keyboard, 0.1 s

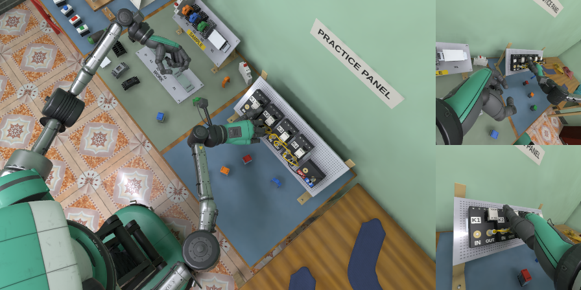R 114 995 387, 44 82 37, 89 -45 -7, 0, tips 65 96 80, 23 55 80, 6 54 83, -12 51 79, -29 49 69. L -134 882 519, 24 48 -85, -90 -23 -38, 12, tips 18 -28 106, 18 -66 108, 6 -44 74, -10 -40 66, -22 -39 60. Base. Camera 1125, 0 95 30, 100 0 0

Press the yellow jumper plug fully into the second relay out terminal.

R> d7 f10 w6 q1 j2
